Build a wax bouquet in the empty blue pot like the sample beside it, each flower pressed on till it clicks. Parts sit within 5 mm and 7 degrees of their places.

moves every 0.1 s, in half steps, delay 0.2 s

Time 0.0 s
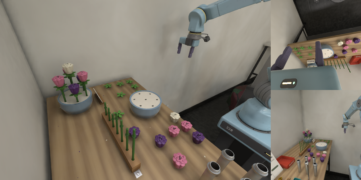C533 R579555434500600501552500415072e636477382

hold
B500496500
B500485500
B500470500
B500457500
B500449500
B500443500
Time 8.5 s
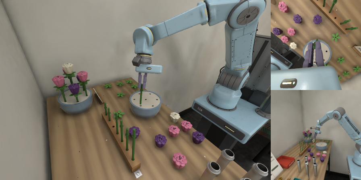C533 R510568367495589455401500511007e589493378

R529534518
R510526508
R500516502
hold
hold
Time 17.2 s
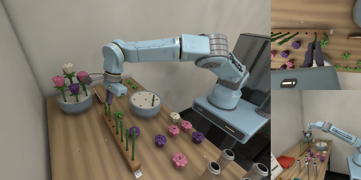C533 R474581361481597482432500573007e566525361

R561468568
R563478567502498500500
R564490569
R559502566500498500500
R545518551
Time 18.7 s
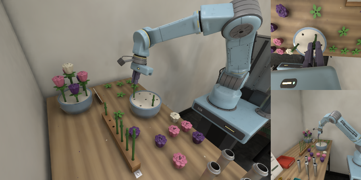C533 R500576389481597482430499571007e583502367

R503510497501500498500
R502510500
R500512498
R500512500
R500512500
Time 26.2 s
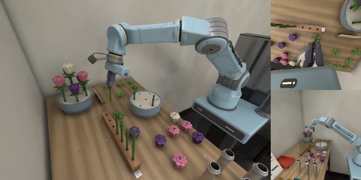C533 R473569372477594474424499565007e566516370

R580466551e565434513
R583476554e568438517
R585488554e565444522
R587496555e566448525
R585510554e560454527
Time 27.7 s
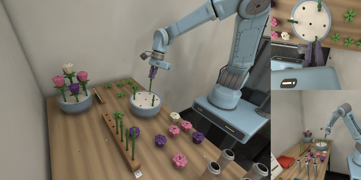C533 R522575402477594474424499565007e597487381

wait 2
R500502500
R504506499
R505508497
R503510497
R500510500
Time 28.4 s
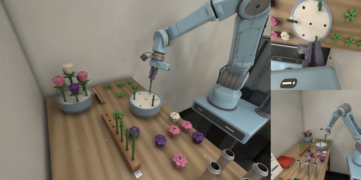C533 R523576402477594474424499565007e597487380

R500510500
R500510500
R500512500
R500512500
R500510500
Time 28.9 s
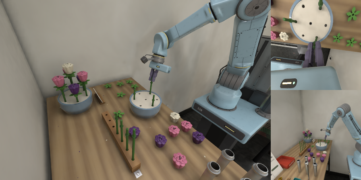C533 R523579402477594474424499565007e596488380

R500510500
R500510500
R500510500
R500510500
R500512500
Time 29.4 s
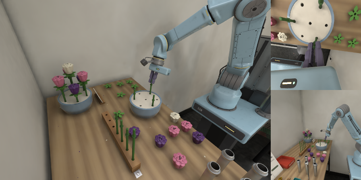C533 R523582402477594474424499565007e594489379

R500512500
R500510500
R500510500
R500510500
R500512500
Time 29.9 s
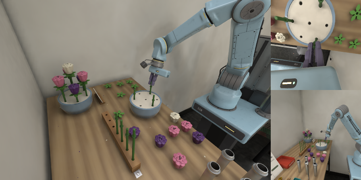C533 R523585402477594474424499565007e592490379

R500512500
R500510500
R500508500
R500506500
hold
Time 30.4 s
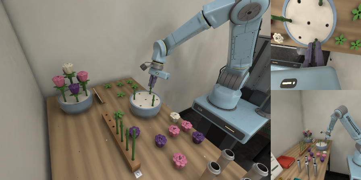C533 R523588402477594474424499565007e591491378

hold
R500500500
hold
hold
hold
R500500500500500500515
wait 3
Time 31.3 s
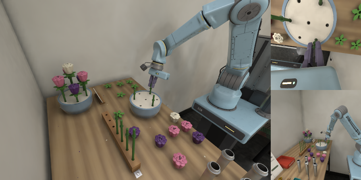C533 R523588402477594474424499565012e590491378

hold
hold
R497490503
R491478504
R490462500
R484454494
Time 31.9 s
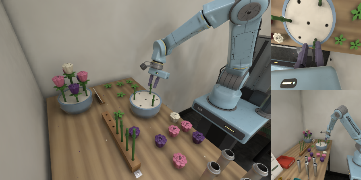C533 R523586402477594474424499565022e591491379

R460460479503504497500
R431476463506508492540
R414498451510512489540
R410512452512516489539
R413526453514516488500
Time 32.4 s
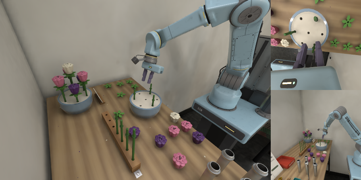C533 R511578397480595478426500568029e590493375

R413538453513516487500
R419552456511518487500
R427562460511518487500
R439574467510514489500
R451586475508512490500
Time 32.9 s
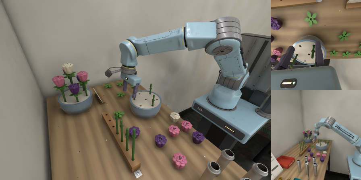C533 R488587385489599492438500579063e571515363

R470584485504510493500
R486572493
R496552499500500500500e489536490
R499534502
R500514500500500500500
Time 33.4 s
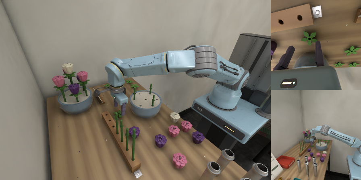C533 R479608380496600497445500584063e559536361

hold
hold
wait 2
R499510504
R498520507500502500500
R497524505
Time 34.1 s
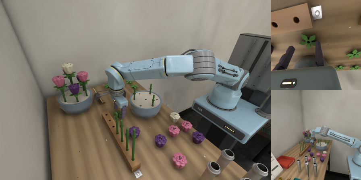C533 R479611380496600498445500584063e558539360

R498522500
R501516498
R503510495500500502485
R503504495
hold
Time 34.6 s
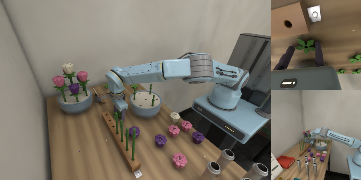C533 R479616381496600498446500584063e557542360

R502500500
hold
hold
R498500500500500500495
hold
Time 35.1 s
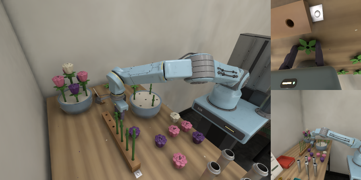C533 R479616380495600498446499584052e558542359

hold
hold
R502486500
R502468500
R502442501500496500500
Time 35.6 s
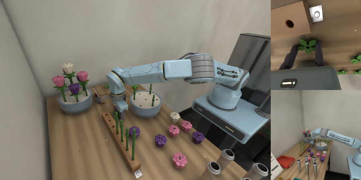C533 R479616380495600498446499584051e558542359

R505420503500492498500
R513404509500488498500
R522400513500486500500
R531402519500484500500
R541408527502484500500
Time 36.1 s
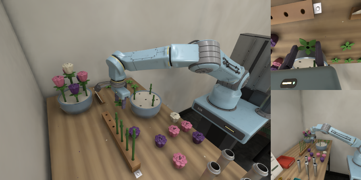C533 R481596381496600497440500580051e561532361

R550424535502486500500
R558442537500488500500
R552476535500492498500
R540504528
R522522515e508498490
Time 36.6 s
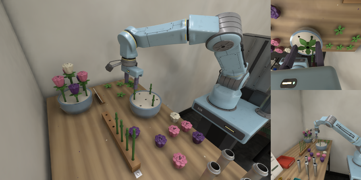C533 R494576389496600497430499571051e572512366

R508522506500500500500
R500514500
hold
hold
hold
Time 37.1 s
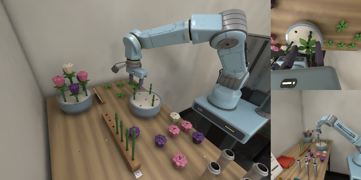C533 R498580392497600497429500571051e575510365

hold
R500502500
R500506498
R500508498
R500510500
R500510500
R500510500
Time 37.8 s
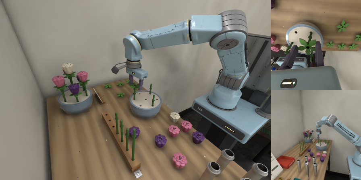C533 R498581392497600497429500571051e575511365

R500510500
R500510500
R500510500
R500510500
R500510500
